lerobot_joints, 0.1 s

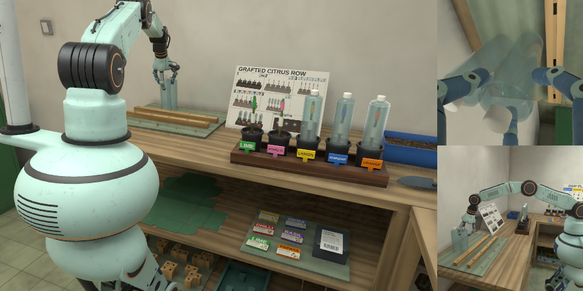R joints -19 59 46 -2 49 -119, 724 249 163, 33 11 -94, -72 67 -18, 54, tips 0 -35 146, 31 18 146, -30 18 146. Torso joints 306. Base. Camera -596 -547 474, 86 33 -39, 36 -93 2
{"j1.pos": -18.8, "j2.pos": 58.9, "j3.pos": 46.2, "j4.pos": -2.4, "j5.pos": 49.1, "j6.pos": -119.3, "grip.pos": 38, "thumb_x.pos": 0.0, "thumb_y.pos": -34.7, "thumb_z.pos": 146.3, "index_x.pos": 30.9, "index_y.pos": 17.9, "index_z.pos": 146.4, "middle_x.pos": -30.3, "middle_y.pos": 18.1, "middle_z.pos": 146.4, "t1.pos": 305.8, "forward.pos": 0.0, "left.pos": 0.0, "turn_left.pos": 0.0}

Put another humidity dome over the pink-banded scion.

{"j1.pos": -18.9, "j2.pos": 58.0, "j3.pos": 45.8, "j4.pos": -2.4, "j5.pos": 50.4, "j6.pos": -119.3, "grip.pos": 28, "thumb_x.pos": 0.0, "thumb_y.pos": -26.1, "thumb_z.pos": 144.1, "index_x.pos": 19.5, "index_y.pos": 11.5, "index_z.pos": 142.9, "middle_x.pos": -19.5, "middle_y.pos": 11.2, "middle_z.pos": 143.4, "t1.pos": 305.8, "forward.pos": 0.0, "left.pos": 0.0, "turn_left.pos": 0.0}
